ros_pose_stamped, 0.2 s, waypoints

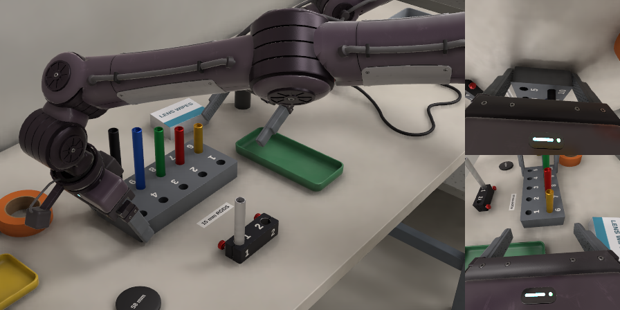R 578 181 56, 0 85 -53, 100 0 0, 110. L 578 446 19, 0 -45 -89, 100 0 0, 100. Camera -100 997 728, 53 -63 -57, -76 -65 2
right_pose: {position: {x: 0.5784, y: 0.1810, z: 0.0564}, orientation: {x: -0.619, y: -0.619, z: -0.342, w: 0.342}}
right_gripper: {position: 0.1100}
left_pose: {position: {x: 0.5780, y: 0.4463, z: 0.0192}, orientation: {x: 0.687, y: 0.688, z: -0.166, w: 0.164}}
left_gripper: {position: 0.0999}

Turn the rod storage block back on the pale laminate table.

right_pose: {position: {x: 0.5789, y: 0.1811, z: 0.0562}, orientation: {x: -0.619, y: -0.619, z: -0.342, w: 0.342}}
left_pose: {position: {x: 0.5784, y: 0.4461, z: 0.0196}, orientation: {x: 0.687, y: 0.688, z: -0.167, w: 0.164}}
left_gripper: {position: 0.0899}
